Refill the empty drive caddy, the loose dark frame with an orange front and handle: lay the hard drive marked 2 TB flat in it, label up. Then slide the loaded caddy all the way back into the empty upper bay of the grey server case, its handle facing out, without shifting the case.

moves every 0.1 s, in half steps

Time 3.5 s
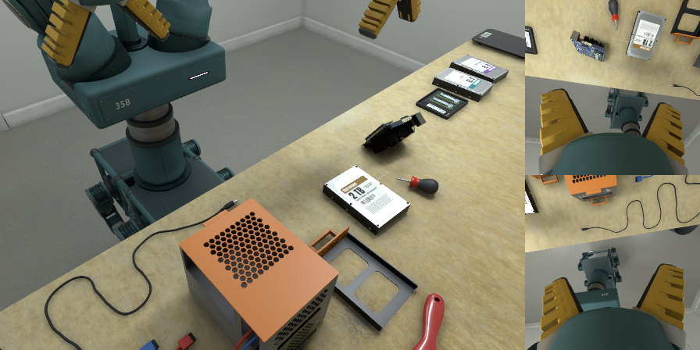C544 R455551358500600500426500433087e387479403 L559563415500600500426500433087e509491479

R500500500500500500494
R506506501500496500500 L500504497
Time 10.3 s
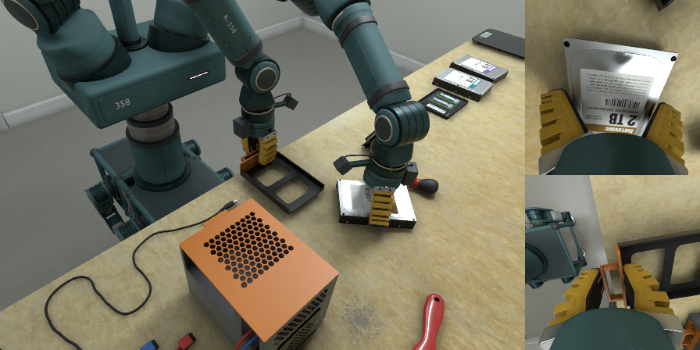C544 R502632406503600496567495426025e453514395 L561636374500600500512500599087e526553443

R504522505 L500506500500586500500
R501516502500500500520 L498506501500584500500
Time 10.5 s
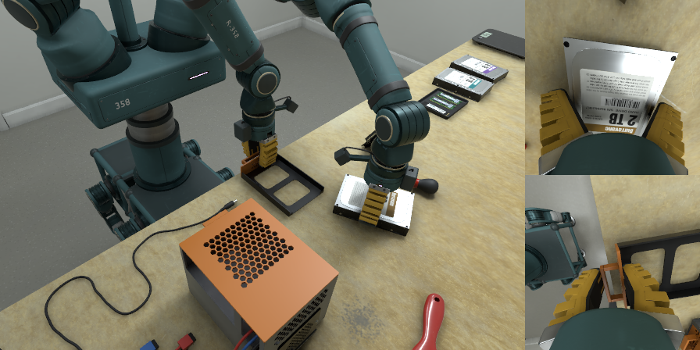C544 R502634406503600496567495426025e454516396 L561636374500600500542500591087e527554443

R502508499 L497506500500576500500
L497506500500562500500
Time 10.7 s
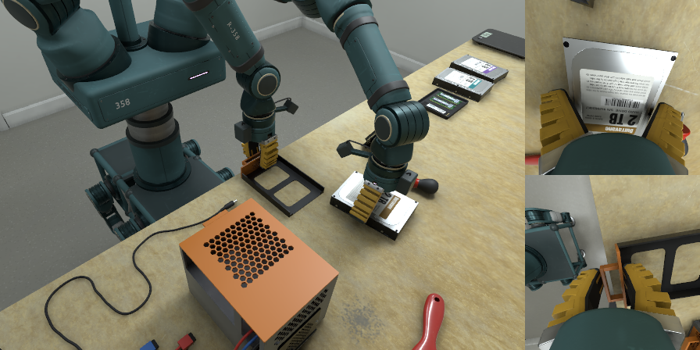C544 R502635406504600496567495426038e455516396 L561636374500600500570500571087e527555444

L500506500501536502500
hold
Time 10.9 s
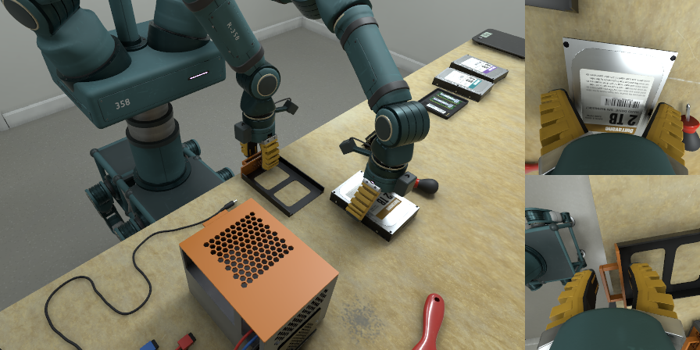C544 R502635406503600496567495426043e455516396 L561636374500600500577500564087e528555444

L498506501500504500500
R500500500
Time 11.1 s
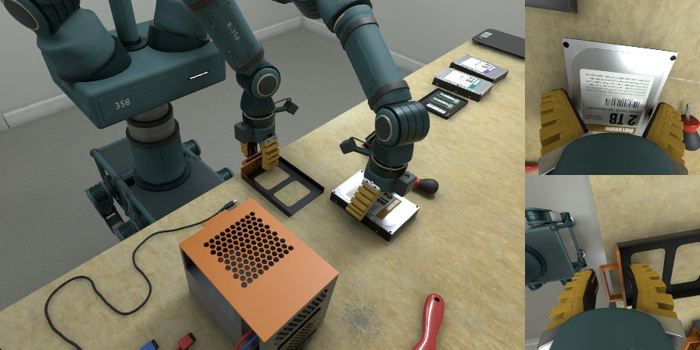C544 R502635406503600496567495426043e455516396 L561636374500600500577500564087e528555444

hold
hold
R500488500 L498484501501492502500
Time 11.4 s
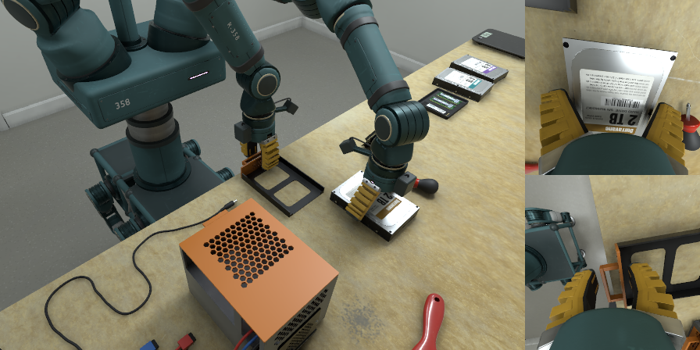C544 R502635406503600496567495426043e455516396 L561636374500600500577500564087e528555444

R502472499500500500492 L501464502501480502490
R504456495 L509456506498472501482
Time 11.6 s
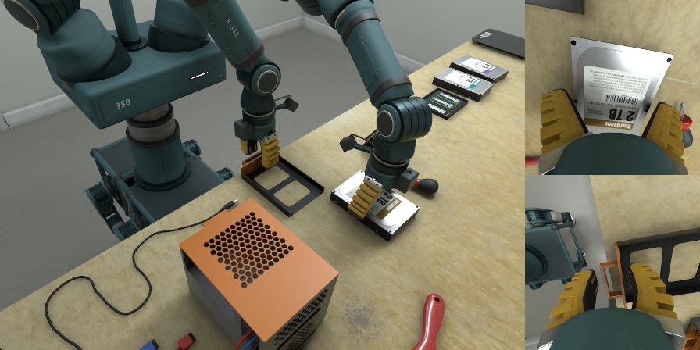C544 R502633406503600496567495426043e453514396 L561634374500600500574500567087e528552445

R510450487500500500482 L517468512494468502460
R532460469 L527484520492466503460
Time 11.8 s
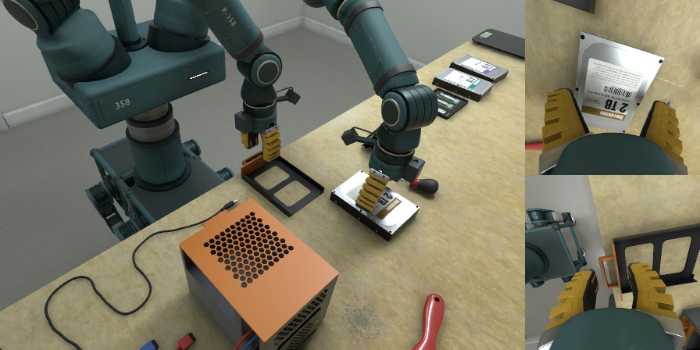C544 R503627405504600496567494426043e451512395 L563629375499600498563502577073e529549447

R551476447500500500460 L532494523492466506460
R563488431499500496466 L535498524490464507460
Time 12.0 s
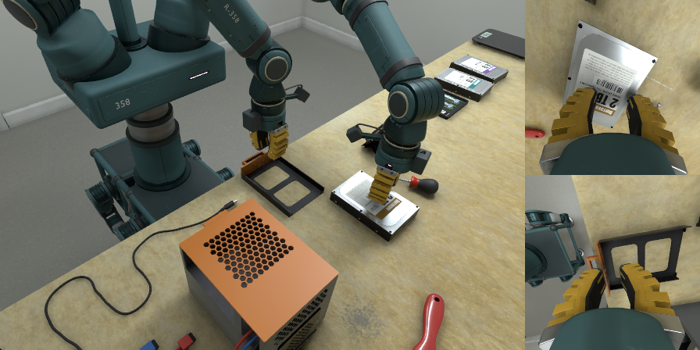C544 R508624400504600496567494426010e450513392 L566628378498600495553506585036e531548450

R569494426497500492500 L535498524491464504464e522500533
R571498425496500488500 L534498525491466504500
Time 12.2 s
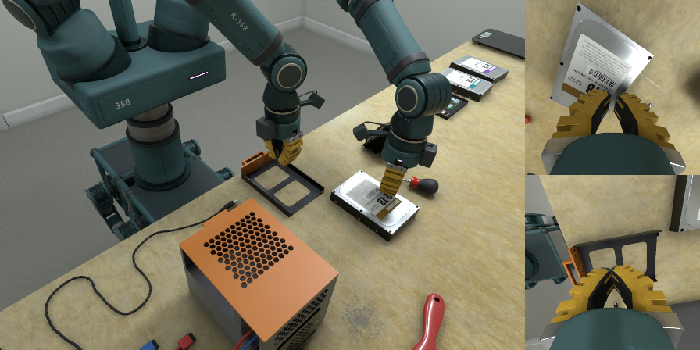C544 R516623392506600495567492426000e450518389 L570628380497600491541509591000e533548453

R571504425495500484500 L532500523489466506500
R571506422494500482500 L530498520491468504500
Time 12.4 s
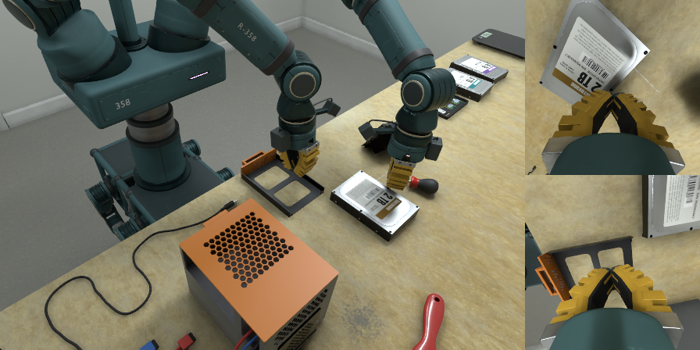C544 R524623384511599494566488426000e452522386 L574628383497599486528514595000e535548457

R571506425492502483500 L526498518494472505500
R571504425492502483500 L514500509496466505500
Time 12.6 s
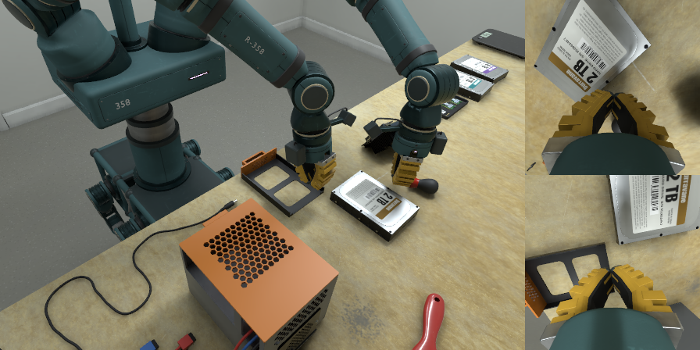C544 R531624375517598491565482426000e453528385 L576628385497599484518517597000e536548459

R572506426494500482500 L505502504500454507500
R567508430494500482500 L499500498503442510500
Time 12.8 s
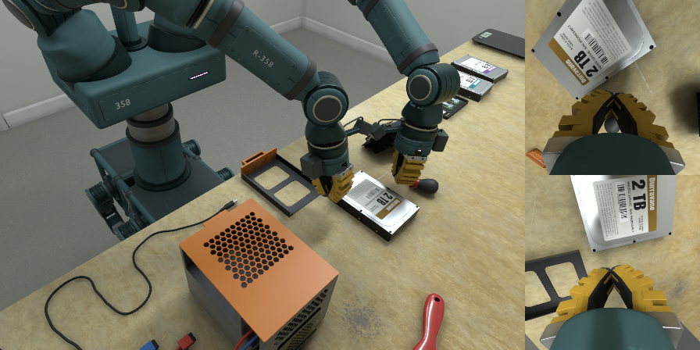C544 R539624367523597489564477426000e456534384 L577628385497598483501517599000e536547459

R559512441494500485500 L502498499503434510500
R539514466494500489500 L500498500501432512500
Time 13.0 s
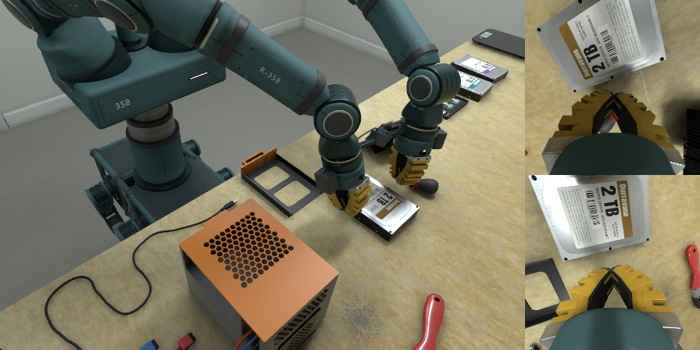C544 R546625361528595488562472427000e458541383 L577628385497599483476516596000e536546458

R521514484 L500500500501434512500
R509508496 L500500500503438510500
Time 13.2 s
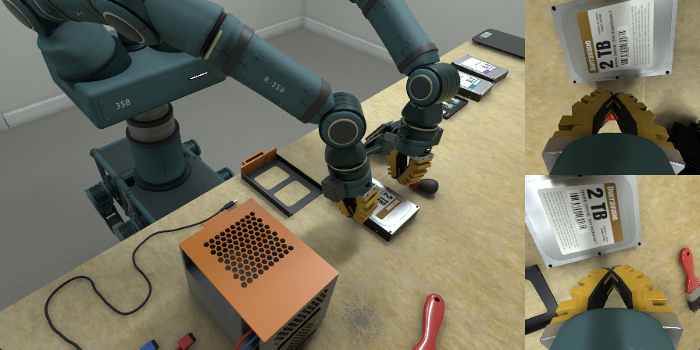C544 R548627359530594487562470427000e459545383 L577628385497598483452514587000e535545457

L500500500502450509500
L500500500502472506500
